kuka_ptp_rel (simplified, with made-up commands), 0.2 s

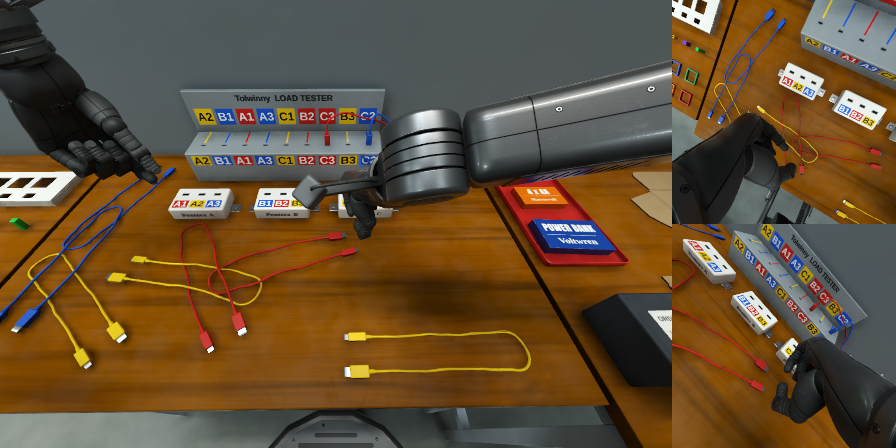R joints 138 28 -113 121 75 -61 82, 481 -33 94, 0 -1 -100, 96 29 0, 7, tips 17 31 105, 18 63 106, 7 43 72, -10 40 65, -21 39 58. L joints 140 55 -102 93 119 -104 106, 472 254 213, -29 -64 -71, -30 -64 70, 10, tips 15 -28 124, 15 -65 125, 6 -43 74, -10 -40 66, -21 -39 60. Torso joints 136. Base. Head 0 36. Camera 201 1 423, 64 0 -76, 0 -100 0

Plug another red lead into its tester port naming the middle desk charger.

R: PTP_REL {A1 -3.33, A2 -0.78, A3 -2.16, A4 0.65, A5 -5.75, A6 1.25, A7 3.81}
R: GRIP(8.5)
R: SET_thumb({thumb_x 0.4, thumb_y 1.9, thumb_z 0.4})
R: SET_index({index_x -0.4, index_y 0.7, index_z -0.1})
R: SET_middle({middle_x 0.0, middle_y -0.1, middle_z -0.5})
R: SET_ring({ring_x 0.0, ring_y 0.7, ring_z -0.1})
R: SET_little({little_x -0.3, little_y -0.8, little_z -0.2})
L: PTP_REL {A1 -0.14, A2 -0.36, A3 -0.02, A4 -0.41, A5 0.07, A6 0.01, A7 -0.08}
